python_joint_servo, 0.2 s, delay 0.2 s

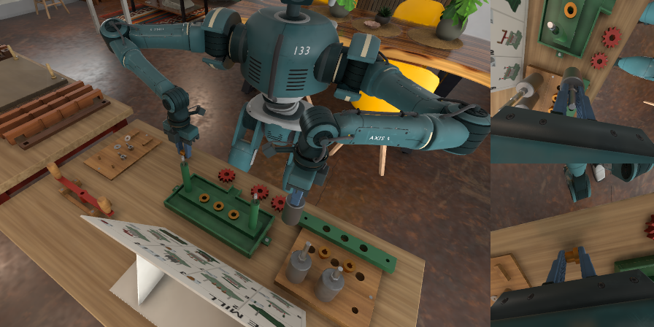R joints 94 67 -117 137 -106 73 -99, 296 -242 832, 0 0 -100, 16 99 0, 24. L joints 96 45 -90 109 95 -92 -28, 431 169 968, 1 0 -100, -100 5 -1, 16. Torso joints 358. Base. Camera 846 181 1475, -66 -24 -72, -38 92 5
right.servo_j([1.634, 1.169, -2.038, 2.383, -1.858, 1.272, -1.734])
right.gripper.move(0.024)
left.servo_j([1.682, 0.780, -1.567, 1.908, 1.667, -1.614, -0.487])
left.gripper.move(0.016)
torso.move(0.358)
base.move(0.000, 0.000, 0.000)

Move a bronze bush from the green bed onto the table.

right.servo_j([1.624, 1.169, -2.042, 2.379, -1.871, 1.264, -1.733])
right.gripper.move(0.000)
left.servo_j([1.687, 0.779, -1.563, 1.909, 1.672, -1.620, -0.485])
left.gripper.move(0.000)
